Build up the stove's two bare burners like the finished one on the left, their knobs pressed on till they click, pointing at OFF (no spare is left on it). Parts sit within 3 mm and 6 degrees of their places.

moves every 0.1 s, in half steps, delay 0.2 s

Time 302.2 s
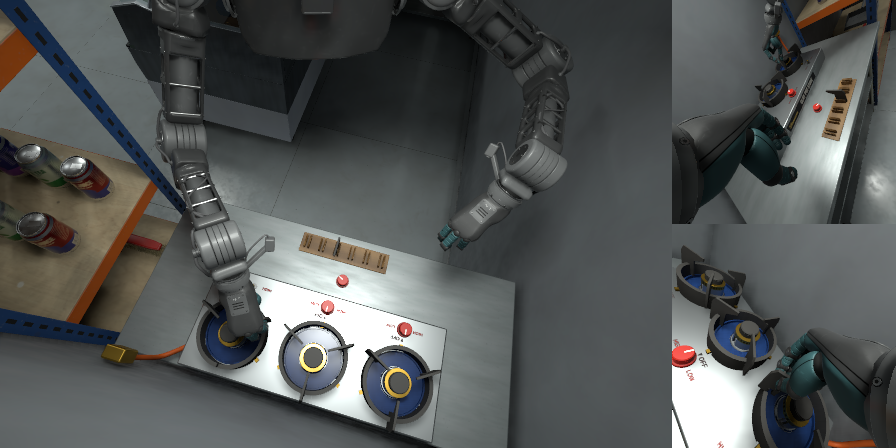C565 R467684276503600498526497403000t514539624i525553624m506553625r490543556e415662376 L574670322508600499581495559036t515478624i524428626m507428626r490460566e626633416

R500510500
R500510500
R500510500
R500510500
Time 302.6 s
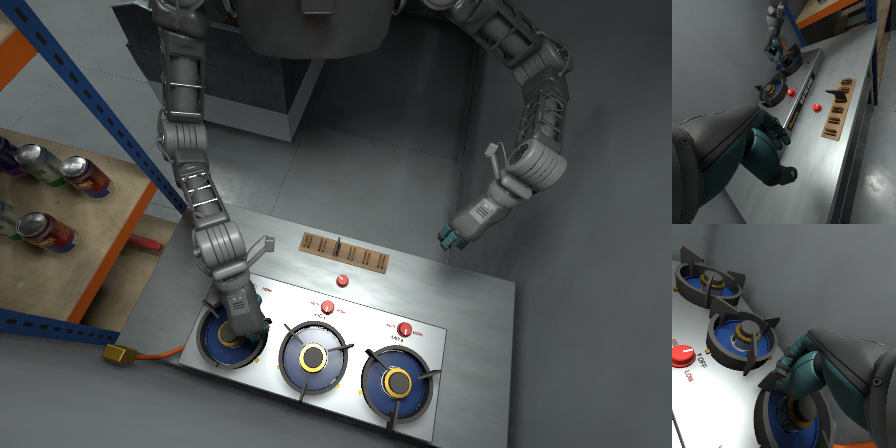C565 R467686276504600496525495403000t515539624i525553625m506553625r490543556e414663378 L574670322508600499581495559036t515478624i524428626m507428626r490460566e626633416

R500508500
R500506500
R502504500
R502504500
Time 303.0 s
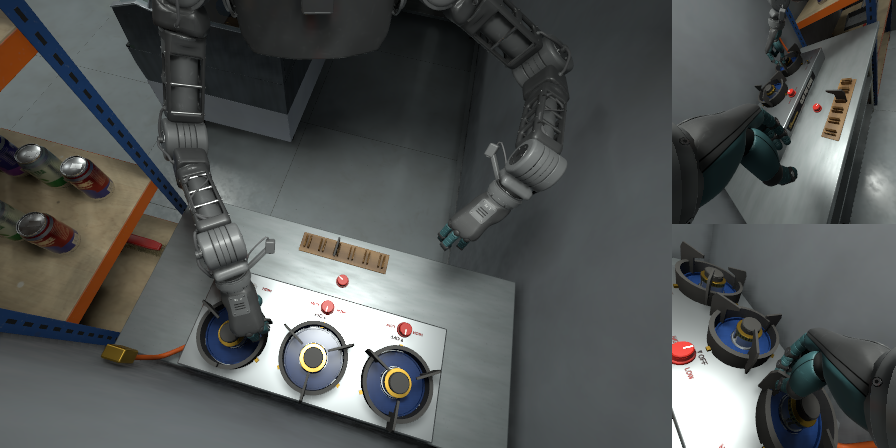C565 R467689276504600496525495403000t515539624i525553625m506553625r490543556e414664378 L574670322508600499581495559036t515478624i524428626m507428626r490460566e626633416

R500506500
R498508500
R500508500t504537480i495487494m498477485
R500510500
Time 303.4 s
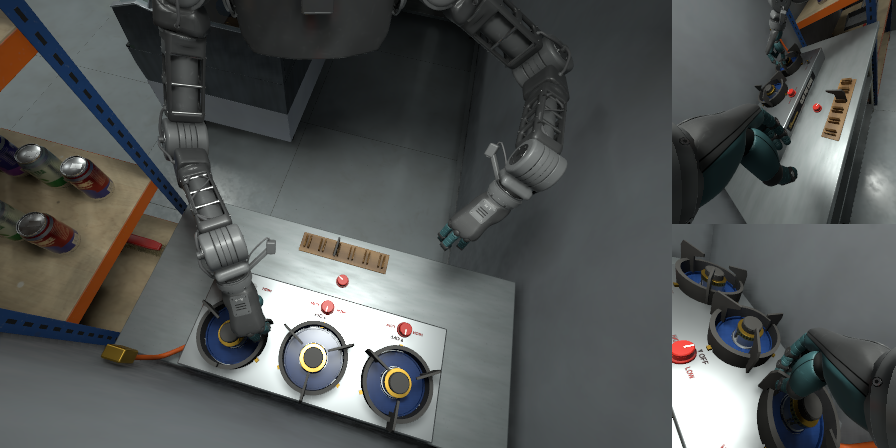C565 R467690276504600496525495403000t515539624i525553625m506553625r490543556e415664378 L574670322508600499581495559036t515478624i524428626m507428626r490460566e626633416

R500510500
Ri496485493
hold
hold
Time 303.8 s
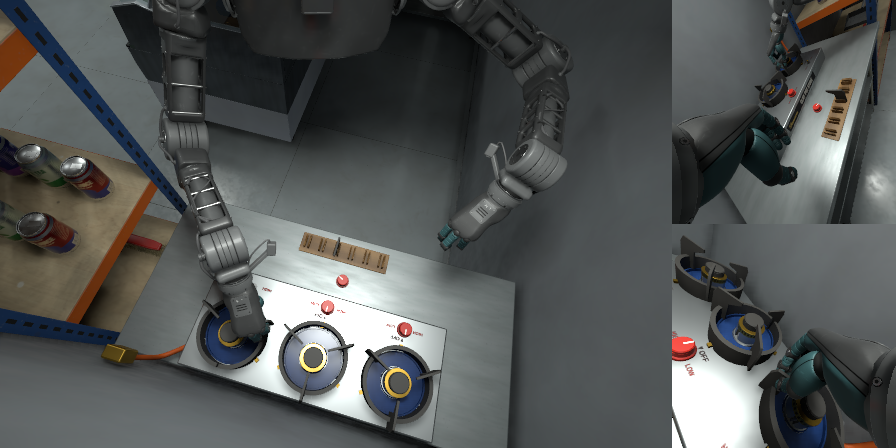C565 R467692276504600496525495403000t515539624i524554625m506552625r490543556e415664379 L574670322508600499581495559036t515478624i524428626m507428626r490460566e626633416

R500500500500496500500i497483492
R500500500500492502500
R498498500500492502500
R498498500500492500500t503537480i500481491
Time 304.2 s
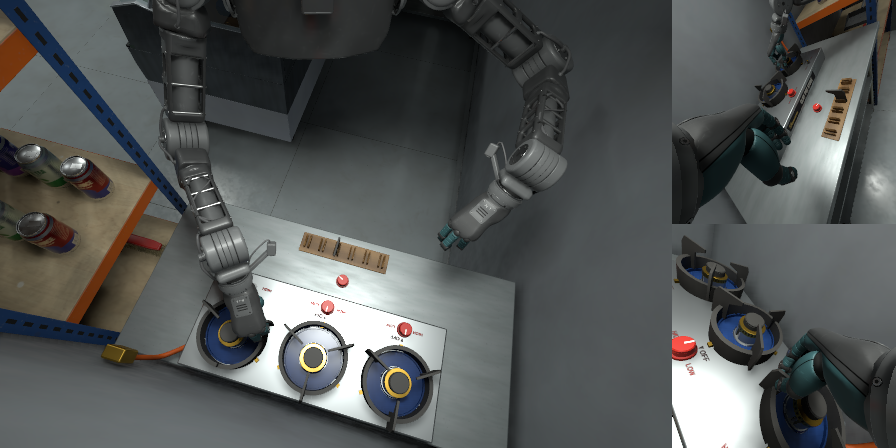C565 R467692276504600496527495404000t515539624i521554625m506551624r490543556e414664379 L574670322508600499581495559036t515478624i524428626m507428626r490460566e626633416

hold
hold
Rt501537480i498483492
hold
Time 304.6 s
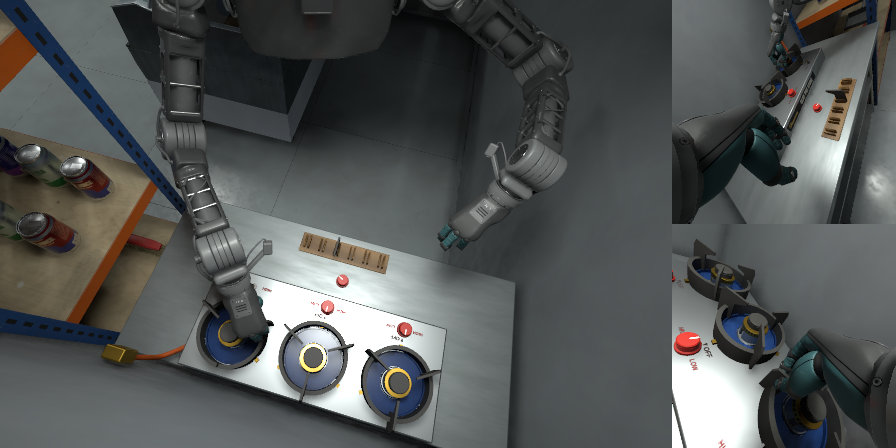C565 R467692276504600496532495405000t516539624i521554625m506551624r490543556e413664379 L574670322508600498581495559036t515478624i524428626m507428626r490460566e626633416

R500500500t500529486i499487494m499484489
Rt500510497i500495499m500494497
Rt500499500i500501500m500501500
Rt500497500i499503500m500503500
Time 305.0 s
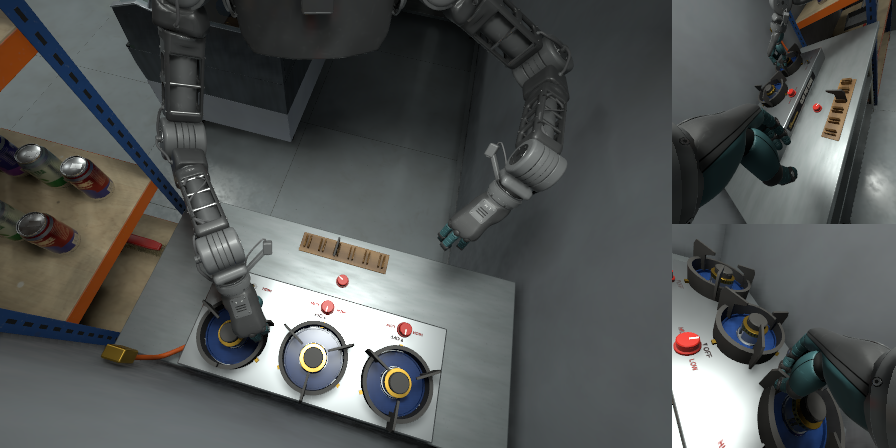C565 R467692276504600496532495405000t516539624i522554625m506551624r490543556e413664379 L574670322508600499581495559036t515478624i524428626m507428626r490460566e626633416

Rt500496500i499505500m500505500
Rt499493499i500510500m500511500r500499504
Ri501507500r500499505
Rt499496500i501504500m500506501r500499506
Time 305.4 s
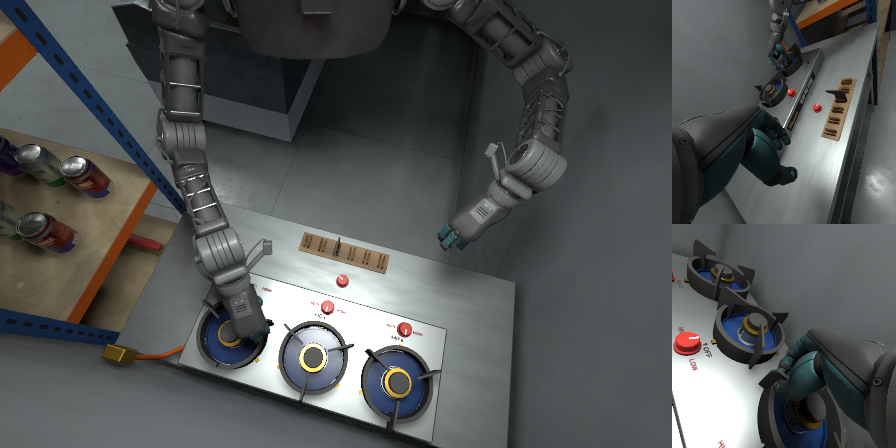C565 R467692276504600496532495405005t516535625i522557625m506554624r490543556e413664379 L574670322508600499581495559036t515478624i524428626m507428626r490460566e626633416

Rt499499500r500499506
Rr500499505
hold
Ri501500500
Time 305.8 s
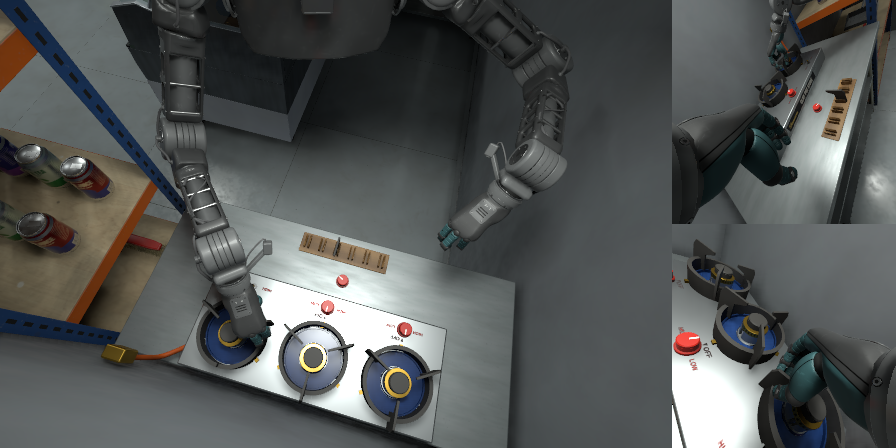C565 R467692276504600496532495405019t515530624i523563625m506563625r490541562e413664379 L574670322508600499581495559036t515478624i524428626m507428626r490460566e626633416

hold
Rt500504500i500496500m500495499
Rm500495499
Ri500496500m500495500
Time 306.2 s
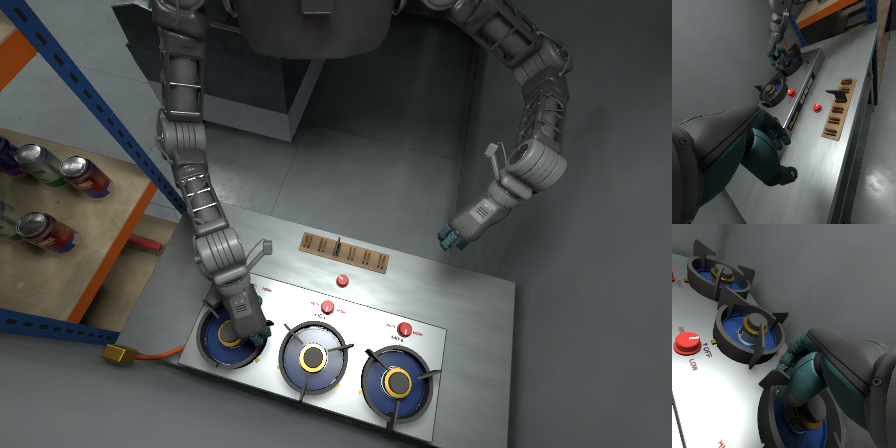C565 R467692276504600496532495405018t515530624i524563625m506563626r490540566e413664379 L574670322508600498581495559036t515478624i524428626m507428626r490460566e626633416

Rt500504500i500496500m500496500
Ri500496500m500496500
Rt500503500i500496500m500495500
Rt500504500i500495500m500496500
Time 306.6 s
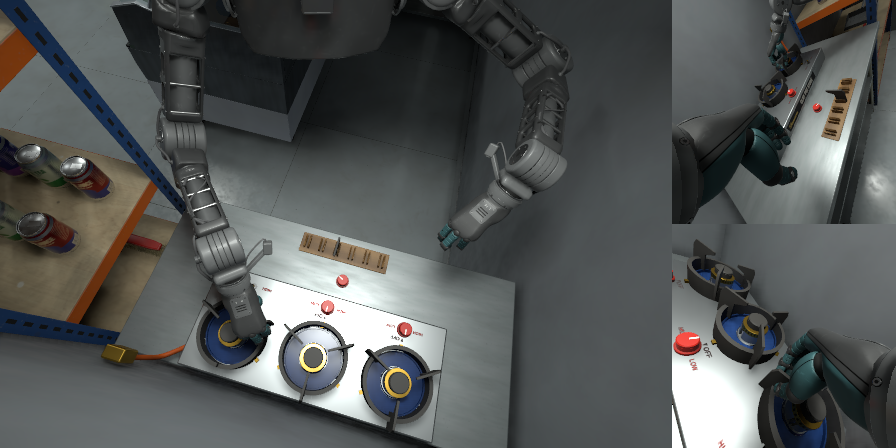C565 R467692276504600496532495405009t515534624i524559625m506558625r490540566e413664379 L574670322508600498581495559036t515478624i524428626m507428626r490460566e626633416

Ri500495500m500496500
Rt500501500i500499500m500499500
Rt501506498i499498499m500497498
Rt501511496i499496498m500495497r500500497
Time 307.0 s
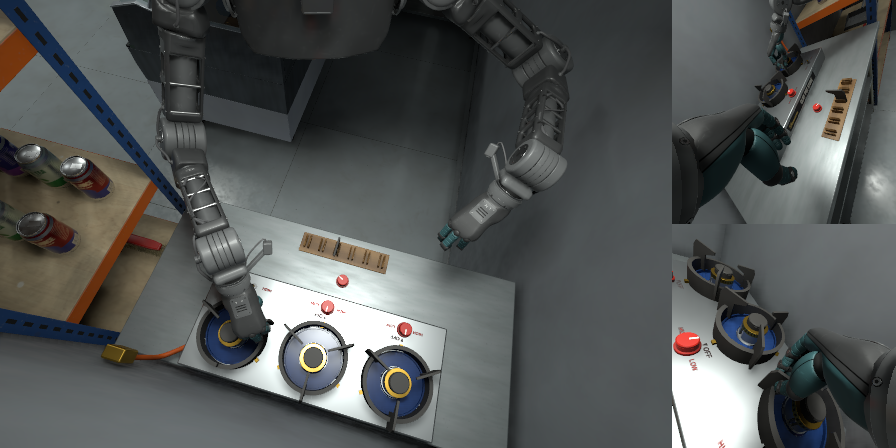C565 R467692276504600496532495405002t515537625i524555626m506553626r490540566e413664379 L574670322508600498581495559036t515478624i524428626m507428626r490460566e626633416

Rt502514494i498494497m499493496
Rt501513495r500500497
Rt501514495i499493497r500500497
Rm500493497
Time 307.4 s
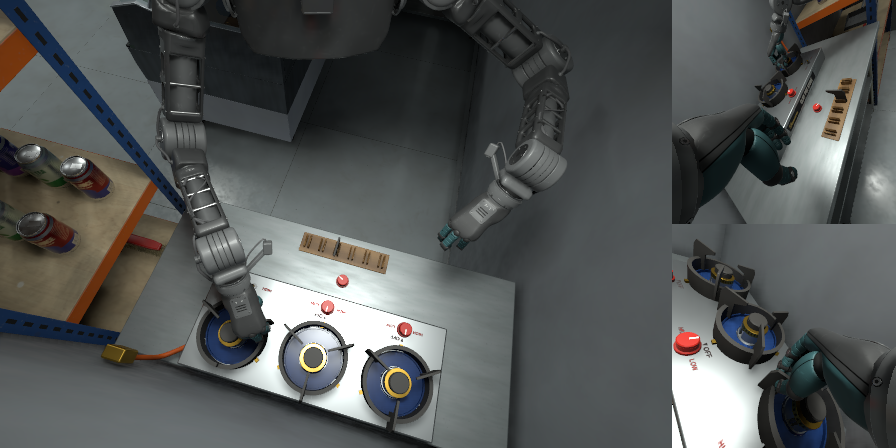C565 R467692276504600496532495405001t515538624i524554625m506553625r490541563e413664379 L574670322508600499581495559036t515478624i524428626m507428626r490460566e626633416

Ri499493498r500500497
hold
Rr500501497
hold
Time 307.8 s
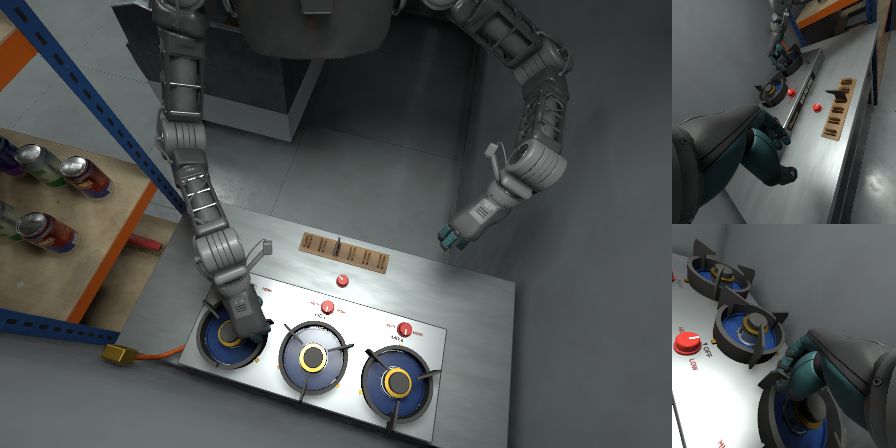C565 R467692276504600496532495405000t515538624i524554625m506553625r490541560e413664379 L574670322508600498581495559036t515478624i524428626m507428626r490460566e626633416

hold
Rr500501498
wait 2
Rt501507498i499497499m500496498
Rt500501500i500499500m500499500r500499501
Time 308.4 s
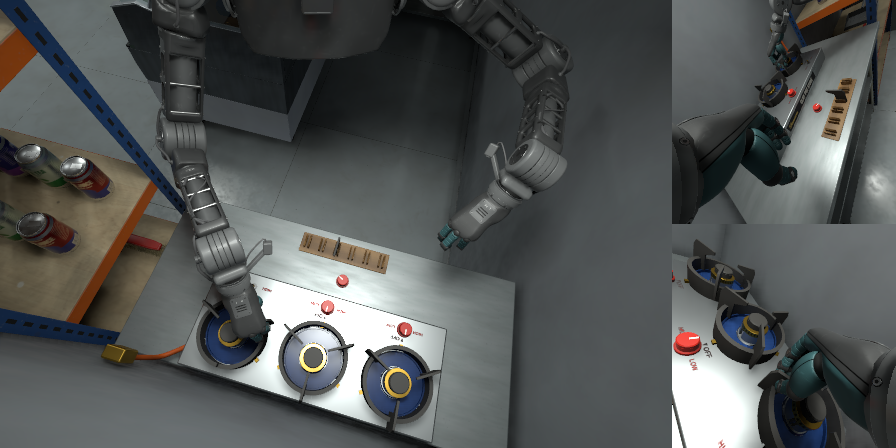C565 R467692276504600496532495405000t515538624i524554625m506553625r490542556e413664379 L574670322508600498581495559036t515478624i524428626m507428626r490460566e626633416

Rt500498500i500502500m500502500
Rt500496500i500504500m500505500
Rt500493500i501509500m500511500r500500503
Rt500492500i500508500r500499505
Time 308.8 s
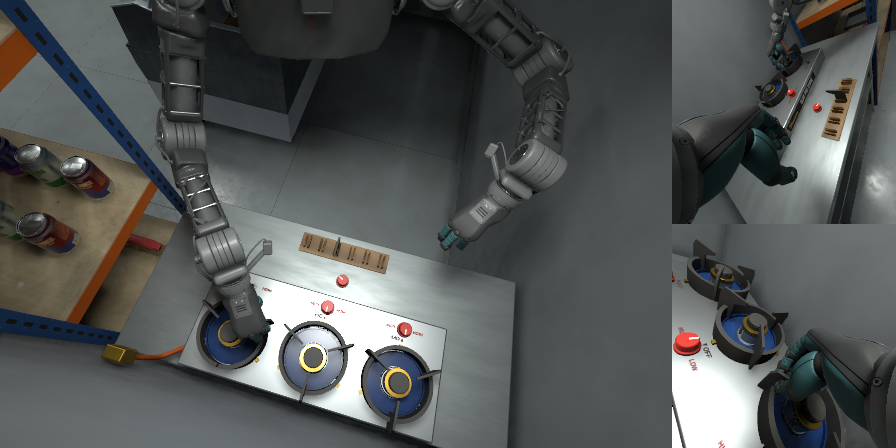C565 R467692276504600496532495405004t515536624i524555626m507554625r490541557e413664379 L574670322508600498581495559036t515478624i524428626m507428626r490460566e626633416

Rt500497500m500506500r500499506
Rm500501500r500499506
hold
hold
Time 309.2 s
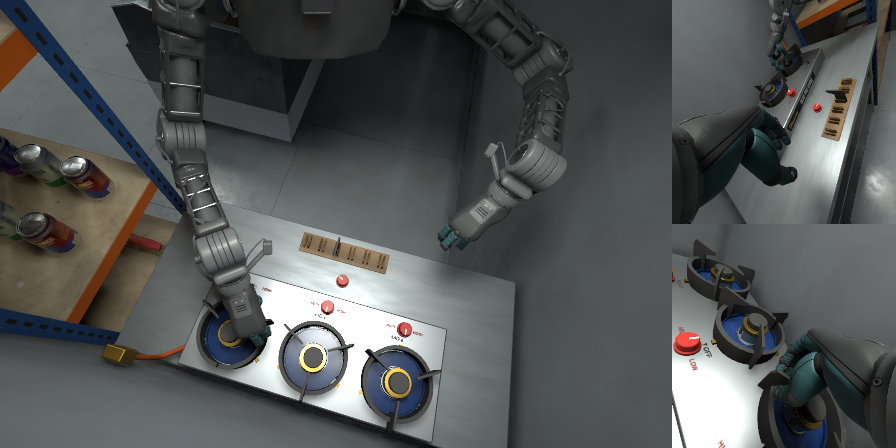C565 R467692276504600496532495405019t515529624i524563625m507564625r490540562e413664379 L574670322508600498581495559036t515478624i524428626m507428626r490460566e626633416

R500490500t500498500i500502500m500502500r500500501
R500476500r500500501
R500458500
R504444502500498500500
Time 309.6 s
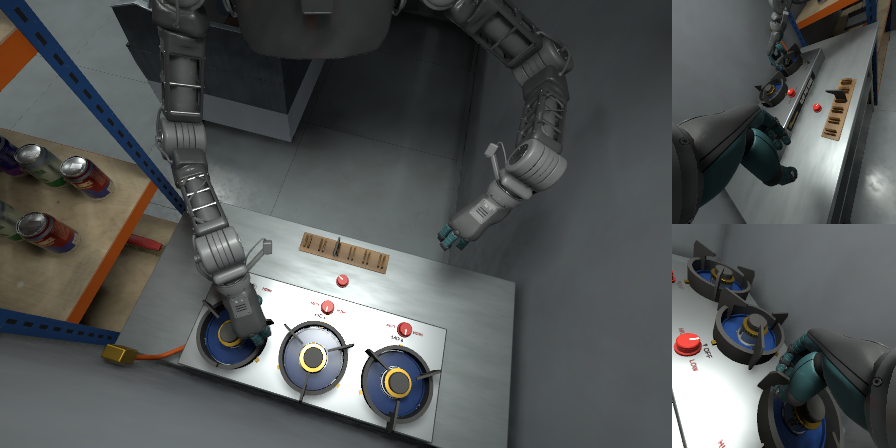C565 R467691276504600496532495405020t515530624i524564625m507564625r490540565e413663378 L574670322508600499581495559036t515478624i524428626m507428626r490460566e626633416

R511446515502492498500
R520458527504486494500
R535484544505476490500
R547510559507468488500 L500500500
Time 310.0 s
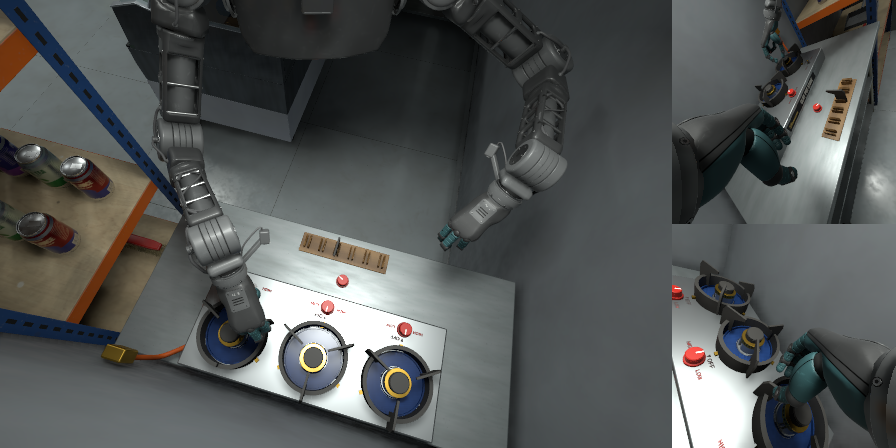C565 R469680279505600497535496407022t515528624i524565625m507566625r490540566e413662376 L574669322508600498581495559036t515478624i524428626m507428626r490460566e626633416

R556530571511462487500
R560540576513458487500
R564542576513458487500
R564542576513458487500
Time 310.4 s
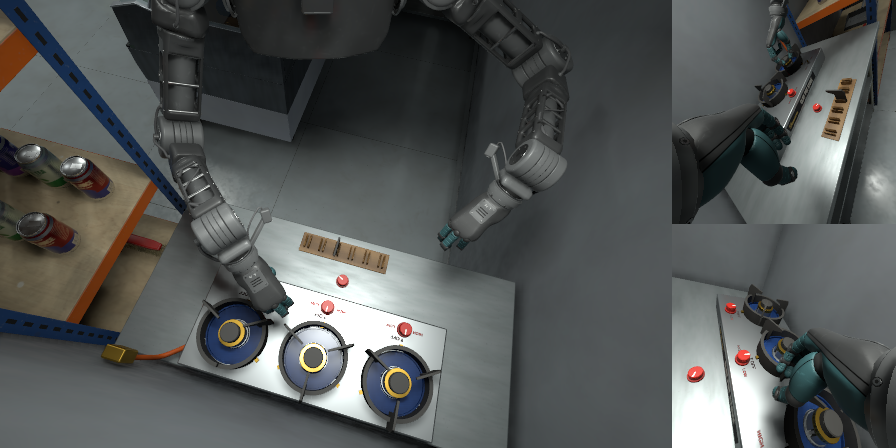C565 R479683292513599505557497418022t515528624i524565625m507566625r490540566e411664380 L573670322508600499581495559036t515478624i524428626m507428626r490460566e626633416

R564544578515456489500
R564542576515456489500
R566542576517458491500
R564542576516458493500
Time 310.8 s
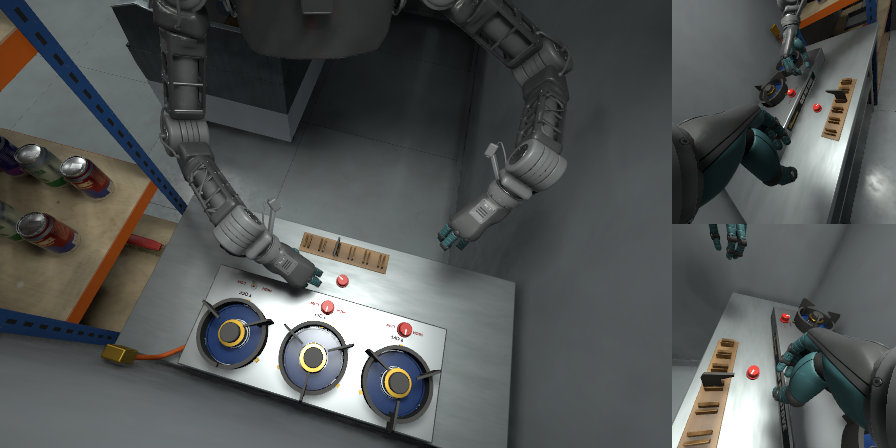C565 R493692310518596520580498440022t515528624i524565625m507566625r490540566e413667384 L573670322508600499581495559036t515478624i524428626m507428626r490460566e626633416

R558538568516462495500
R551532557514468495500
R538522540510476497500e517496487
R523512525506486498500e499490482
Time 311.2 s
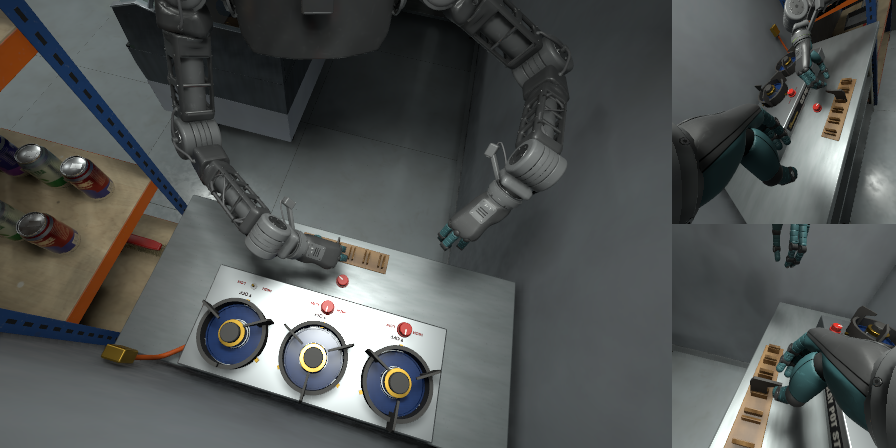C565 R506700326514592536594499466022t515528624i524565625m507566625r490540566e419668384 L574670322508600499581495559036t515478624i524428626m507428626r490460566e626633416

R507506510502494500500e493492488
hold
hold
hold
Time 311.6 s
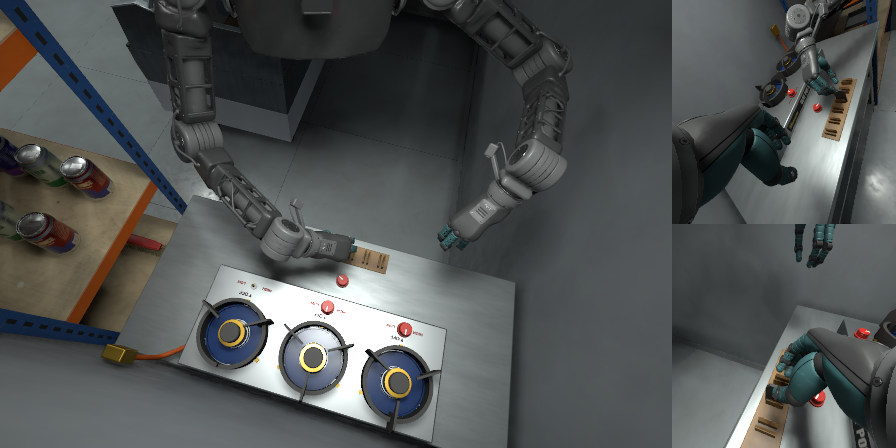C565 R510703331511591541597499476022t515528624i524565625m507566625r490540566e421667381 L573669322508600498581495559036t515478624i524428626m507428626r490460566e626633416

R498508498t500505500i500495500m500495500
R498516498
R498528500i500494500m500494500
R498534498t500504500i500494500m500494500
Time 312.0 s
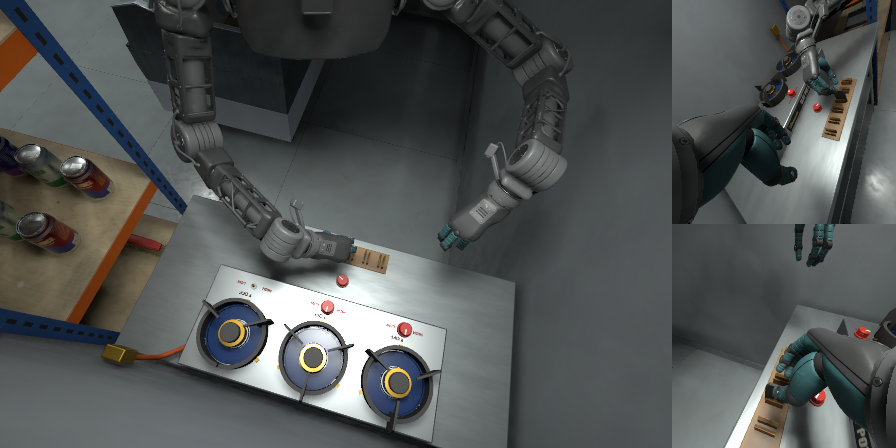C565 R510704331511591541597499475018t515530624i524563626m507563626r490540566e421667381 L573670322508600498581495559036t515478624i524428626m507428626r490460566e626633416

R498530498t500504500i500494500m500494500
R500520500i500494500m500494500
R500512500t500504500i500494500m500494500
Rt500504500i500495499
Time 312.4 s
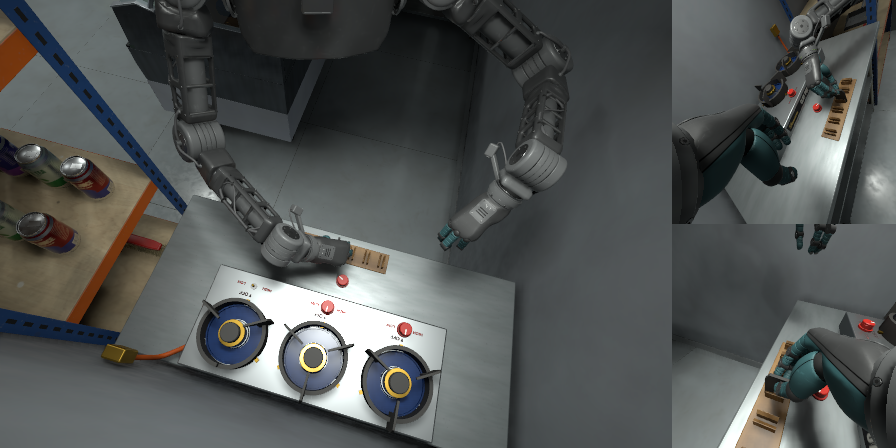C565 R510710330511591541597499475006t515535624i524556626m507556626r490540566e421667382 L574670322508600499581495559036t515478624i524428626m507428626r490460566e626633416

Rt501507498i499496498m499496498
Rt503523490i497490495m498490493r500500498
R500500502500502500500t505536480i495483491m498484489r500500497
Rt506538478i495481490m498482488
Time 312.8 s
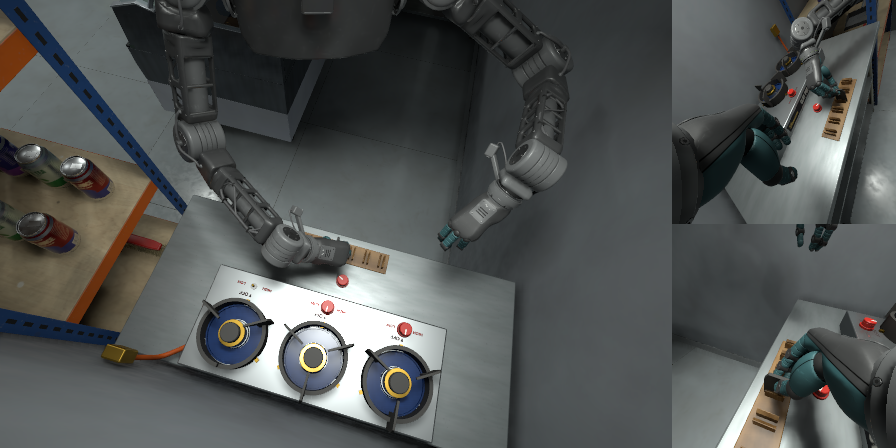C565 R510711330511591541597499475001t515537625i524553625m506553626r490540566e422667382 L574670322508600498581495559036t515478624i524428626m507428626r490460566e626633416

Ri495480490m499481488r500500497
Rr500500497
hold
Rr500500497
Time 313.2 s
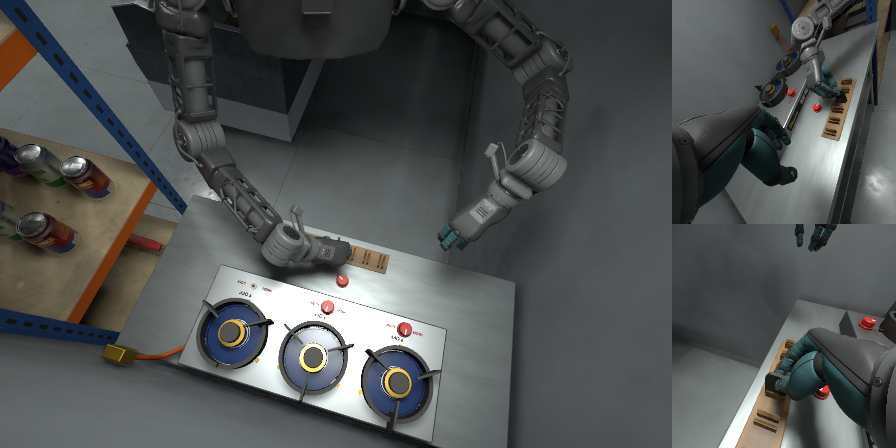C565 R510711331512591541597499474000t515539623i523553625m507553625r490540562e422667383 L574670322508600499581495559036t515478624i524428626m507428626r490460566e626633416

R498498500
R498492500t505536480r500501497
R498484498
R498468498
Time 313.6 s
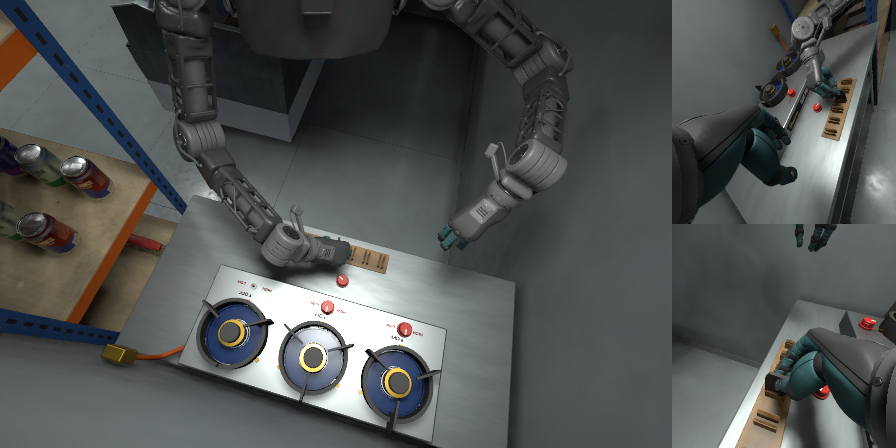C565 R510711331512591541597499474000t515539623i523553625m506553625r490540559e421667383 L574669322508600498581495559036t515478624i524428626m507428626r490460566e626633416

R494456500500506500500r500501499
R484448499500518500500
R472446498500530500500
R458448500500544500500r500501499
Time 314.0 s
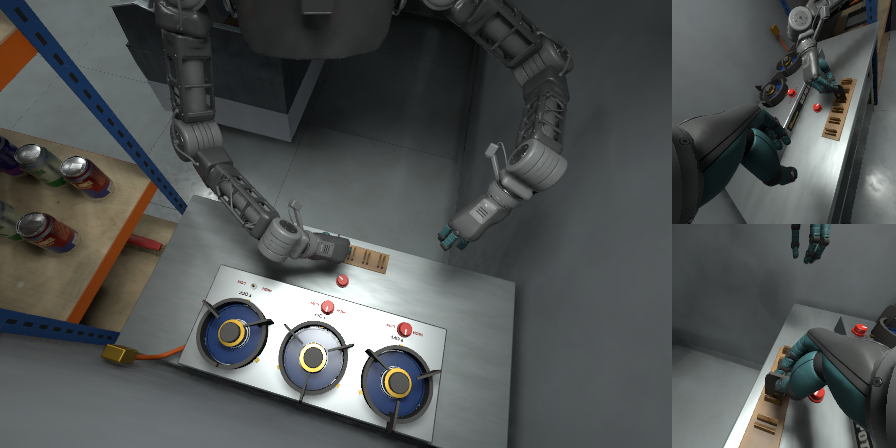C565 R509703330513591540596499471000t515539623i523553625m506553625r490542557e420667382 L574669322508600498581495559036t515478624i524428626m507428626r490460566e626633416

R448452499500556500500
R442454501498562500500
R442454499498564498500
R442456495500566498500e476512573
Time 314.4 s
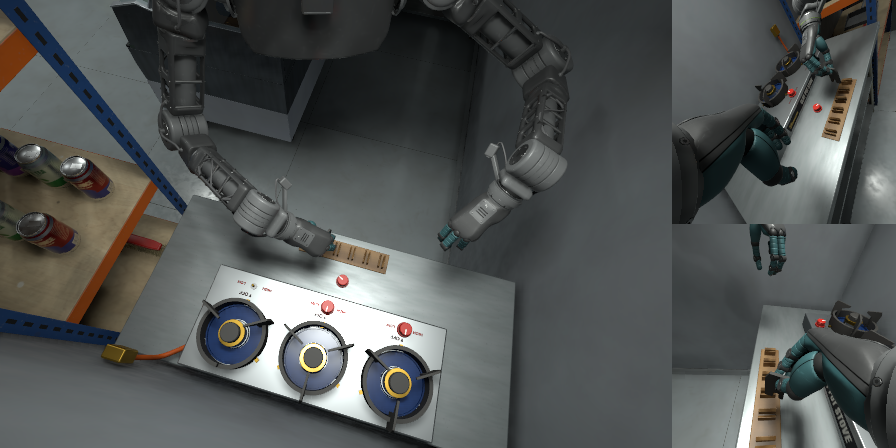C565 R500692330526591533580499439000t515539623i523553625m506553625r490543556e410669391 L573670322508600499581495559036t515478624i524428626m507428626r490460566e626633416

R443460489500566500500e494514566
R447466477500566500500
R450470461498566500500
R451476445498566500500
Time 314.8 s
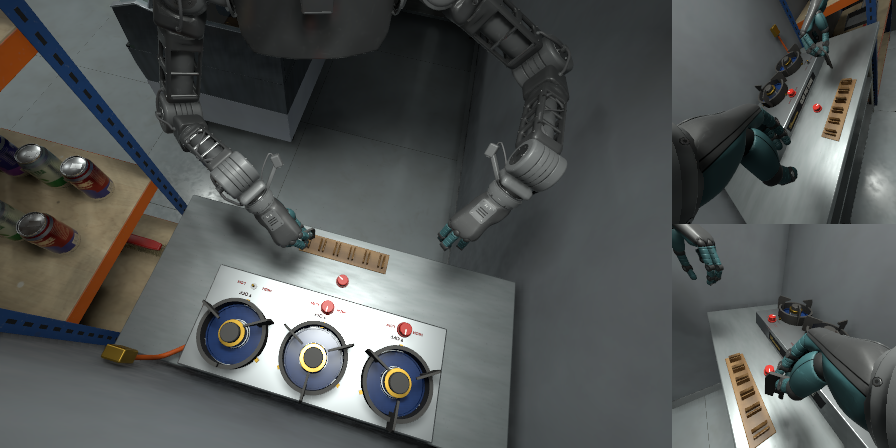C565 R488683327539591515541498409000t515539623i523553625m506553625r490543556e403671406 L573670322508600499581495559036t515478624i524428626m507428626r490460566e626633416

R454480435500568500500
R456482429500568500500
R458482425500566500500e546504465
R458482425500566500500e529496446
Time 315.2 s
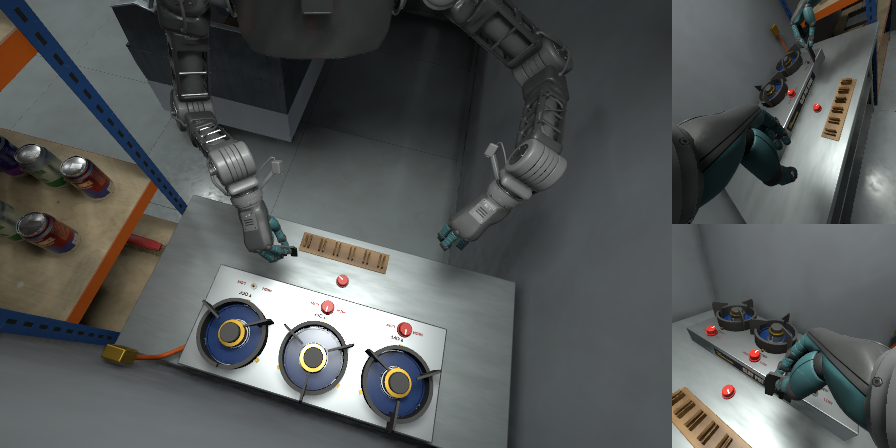C565 R477678314542591494492497400000t515539623i523553625m506553625r490543556e411675411 L573670322508600499581495559036t515478624i524428626m507428626r490460566e626633416

R458480425498568502500e518488431
R460480426498566502500e517480421
R462480426500566500500e509470410
R462480426500566500500e513464407
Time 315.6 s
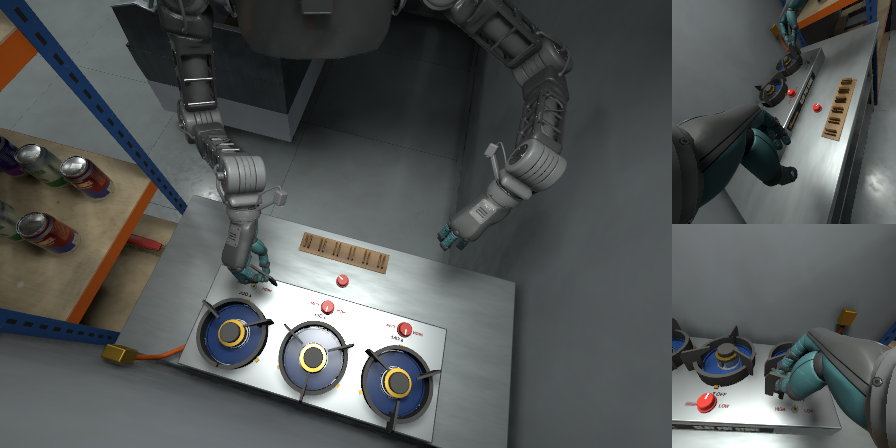C565 R468674298534591474445496417000t515539623i523553625m506553625r490543556e418674401 L573670322508600499581495559036t515478624i524428626m507428626r490460566e626633416

R458480423498566502500e519458407
R460482426498566502500e539454412
R460482426500568500500e557450419
R462480426500568500500
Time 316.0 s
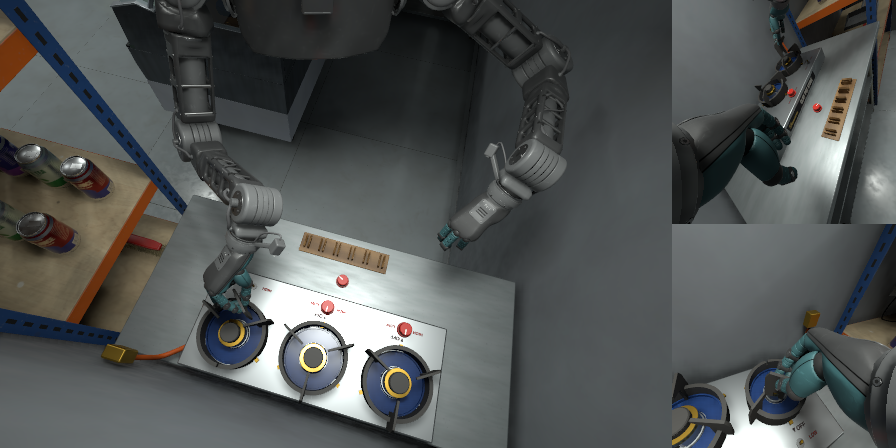C565 R458670280516591461412495453000t515539623i523553625m506553625r490543556e421667381 L573670322508600498581495559036t515478624i524428626m507428626r490460566e626633416

R462482426500564500500
R466492432500558502500
R471506440500550502500
R480528459500536500500e527434451
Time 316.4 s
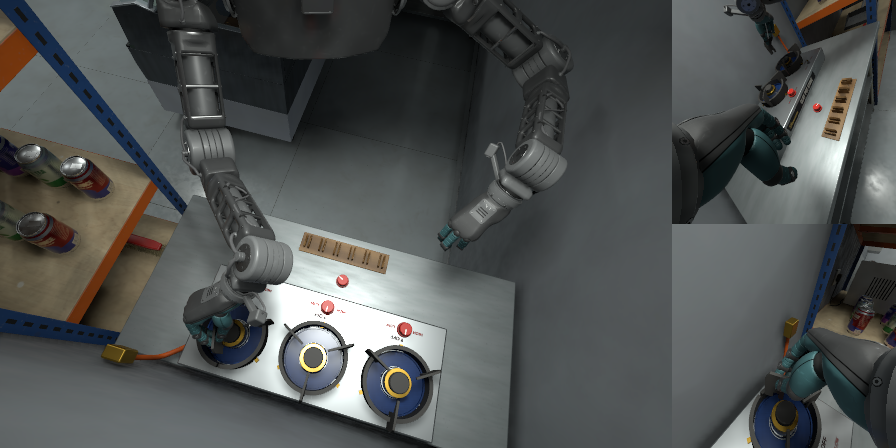C565 R449666264496591458400496501000t515539623i523553625m506553625r490543556e435654364 L574669322508600498581495559036t515478624i524428626m507428626r490460566e626633416

R487546475500522500500e510454469
R491558489500510500500e501478484
R498558496500502500500e500494496
R500544500500500500500e500502500
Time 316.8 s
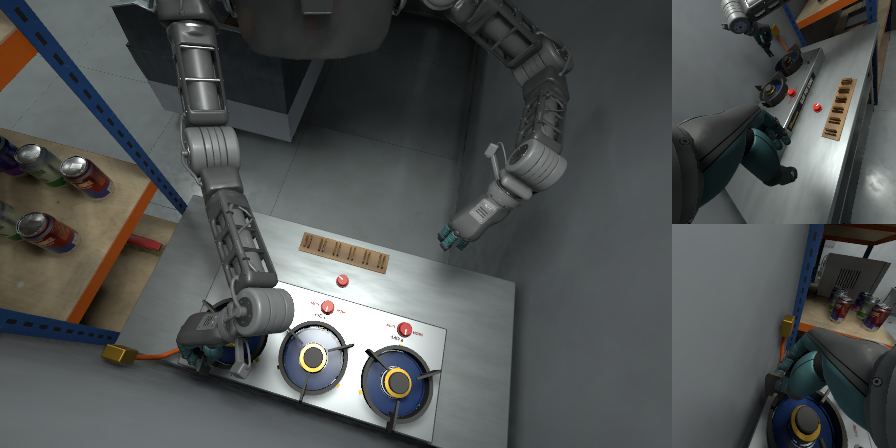C565 R444673256485590460403495525000t515539623i523553625m506553625r490543556e442640353 L573669322508600498581495559036t515478624i524428626m507428626r490460566e626633416

R502528500
R500512500
hold
R500500500
